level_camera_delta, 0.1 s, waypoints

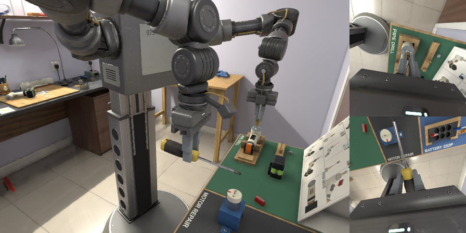R 41 282 436, 0 100 0, -51 0 -86, 26. L 362 365 840, 0 100 0, 86 0 -51, 8. Base. Camera 1291, 0 39 92, 100 -1 0

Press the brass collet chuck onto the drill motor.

R500500500501501500474 L500510500499501500493
